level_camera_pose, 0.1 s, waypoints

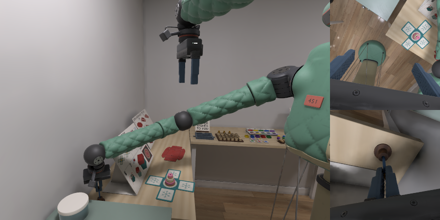R -317 529 687, -10 96 24, -92 1 -39, 5. L 76 13 557, 0 100 0, -21 0 98, 110. Base. Camera 1457, 0 20 98, 100 0 0
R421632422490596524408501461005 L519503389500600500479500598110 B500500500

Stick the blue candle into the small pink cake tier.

R421632422490597524408500461004
